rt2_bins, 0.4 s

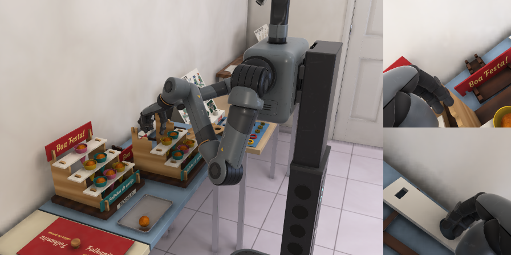R 677 -211 35, -1 0 -100, 100 3 -1, 64, tips 17 7 124, 27 87 125, 6 87 125, -13 40 67. L 462 160 218, 2 -1 -100, -100 -4 -2, 46, tips 17 -16 124, 26 -78 125, 6 -78 125, -13 -40 67. Base. Camera -256 1287 837, 40 -81 -42, -90 -44 -1

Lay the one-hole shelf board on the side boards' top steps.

0 155 129 130 128 128 128 86 128 128 128 128 128 128 128 128 128 128 128 128 121 195 104 129 130 128 132 128 128 128 128 128 128 128 128 128 128 128 128 128 128 128
